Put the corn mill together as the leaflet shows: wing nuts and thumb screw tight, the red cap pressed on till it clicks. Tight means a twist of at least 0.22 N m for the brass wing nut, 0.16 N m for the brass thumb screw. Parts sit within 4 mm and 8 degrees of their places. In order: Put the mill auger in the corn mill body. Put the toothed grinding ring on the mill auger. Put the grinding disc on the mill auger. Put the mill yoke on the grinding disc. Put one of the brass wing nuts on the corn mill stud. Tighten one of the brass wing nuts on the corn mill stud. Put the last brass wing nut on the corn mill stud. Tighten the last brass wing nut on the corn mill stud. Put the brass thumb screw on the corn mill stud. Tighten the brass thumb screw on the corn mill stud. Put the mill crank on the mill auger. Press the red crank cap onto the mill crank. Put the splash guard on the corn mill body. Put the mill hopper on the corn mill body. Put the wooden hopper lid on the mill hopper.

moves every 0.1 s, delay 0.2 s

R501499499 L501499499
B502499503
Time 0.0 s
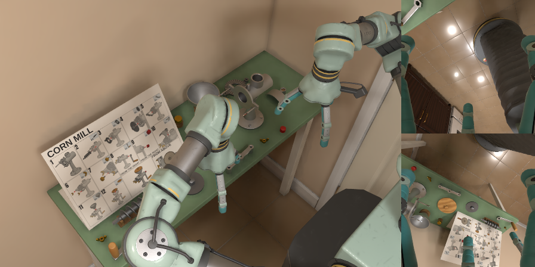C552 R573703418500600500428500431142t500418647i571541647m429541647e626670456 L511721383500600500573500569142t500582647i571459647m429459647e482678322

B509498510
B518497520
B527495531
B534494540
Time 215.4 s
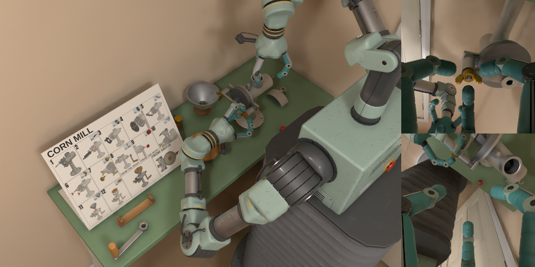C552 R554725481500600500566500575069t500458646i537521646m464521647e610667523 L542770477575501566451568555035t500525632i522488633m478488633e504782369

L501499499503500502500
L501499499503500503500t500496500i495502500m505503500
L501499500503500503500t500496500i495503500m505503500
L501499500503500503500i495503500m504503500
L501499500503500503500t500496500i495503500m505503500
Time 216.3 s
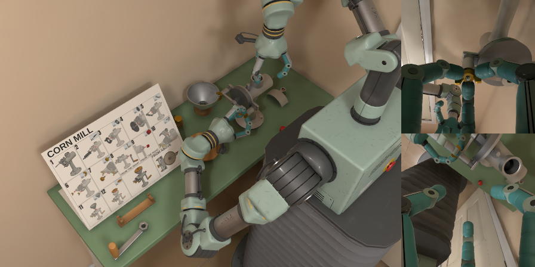C552 R554725481500600500566500575069t500458646i537521646m464521647e610667523 L542770477575500566447561560015t500520633i512494633m488493634e505783369

L501499500537500533500t500484491i484509486m518509485
L501499500540500536500t500481487i478512478m523512478
L500498499541500536500
L500499499541500536500i478509480
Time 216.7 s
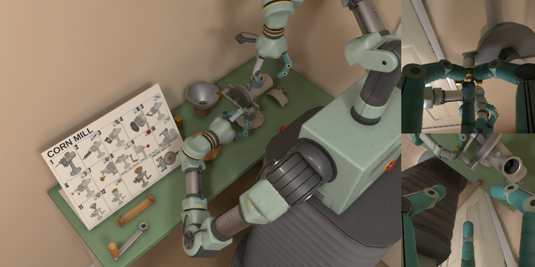C552 R554725481500600500566500575069t500458646i537521646m464521647e610667523 L542770477575500566435513575010t500515632i511497631m489494632e506784370

L499498499541500536500
L500498499541500536500
L500498499541499536500
L500498498541500536500
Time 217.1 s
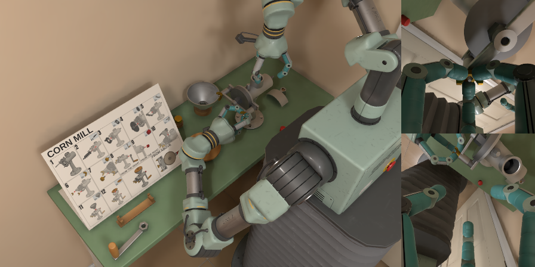C552 R554725481500600500566500575069t500458646i537521646m464521647e610667523 L542770478575500566444448565010t500514632i511497631m489494632e506784370

L500498498541500536500
L500498498540500536500e503502503
L500498498540500536500
L500498498541500536500
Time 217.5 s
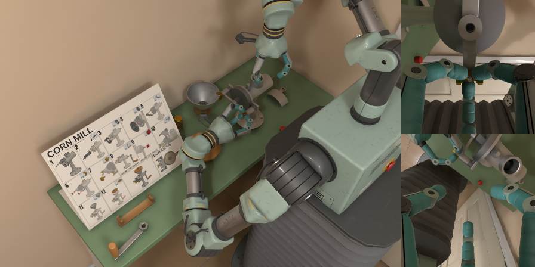C552 R554725481500600500566500575069t500458646i537521646m464521647e610667523 L542770478575501566477406527010t500514632i511497631m489494632e507784371

L500498498541500536500
L501498497540500535500
L501498497536500532500
L501498497532501528500
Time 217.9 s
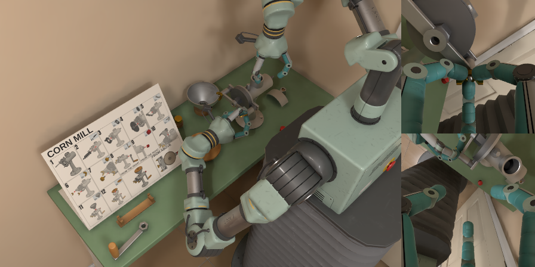C552 R554725481500600500566500575069t500458646i537521646m464521647e610667523 L542770478575501566520405478010t500514632i511497631m489494632e508785371

L501498497524501521500
L501499497517501515500
L501499497509500508500
hold
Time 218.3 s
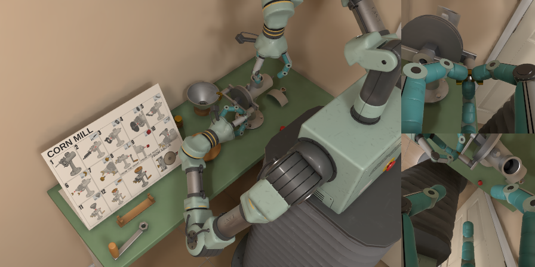C552 R554725481500600500566500575069t500458646i537521646m464521647e610667523 L542770478575501566545426450010t500514632i511497631m489494632e508785371

L501499497501500501500
hold
hold
L501499499500500500500
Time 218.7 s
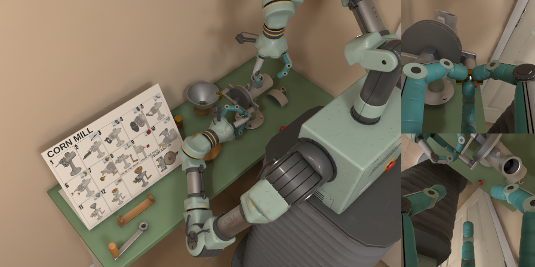C552 R554725481500600500566500575069t500458646i537521646m464521647e610667523 L542770478575501567548430447010t500514632i511497631m489494632e508785371

hold
hold
hold
L501499499500500500500
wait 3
L501499498497501497500t500489492i483506488m517508487
